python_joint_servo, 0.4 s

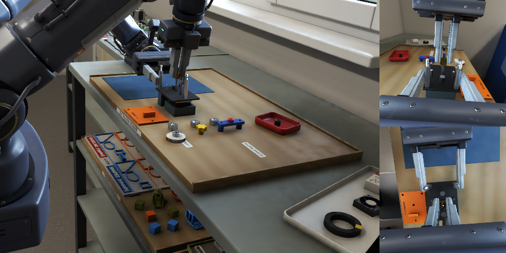R joints -13 53 32 72 -34 68 -40, 510 79 109, 0 22 -98, 100 0 0, 12. L joints 21 51 3 86 56 80 41, 510 116 80, -1 -99 -13, -100 1 0, 65. Torso joints 410. Camera 37 -844 405, 45 80 -39, 88 -46 8
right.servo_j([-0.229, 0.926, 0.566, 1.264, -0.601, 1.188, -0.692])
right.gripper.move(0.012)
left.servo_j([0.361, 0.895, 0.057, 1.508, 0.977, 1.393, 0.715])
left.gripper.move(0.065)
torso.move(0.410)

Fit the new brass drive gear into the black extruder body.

right.servo_j([-0.216, 0.958, 0.545, 1.302, -0.620, 1.120, -0.686])
right.gripper.move(0.000)
left.servo_j([0.361, 0.895, 0.056, 1.508, 0.975, 1.390, 0.714])
left.gripper.move(0.055)
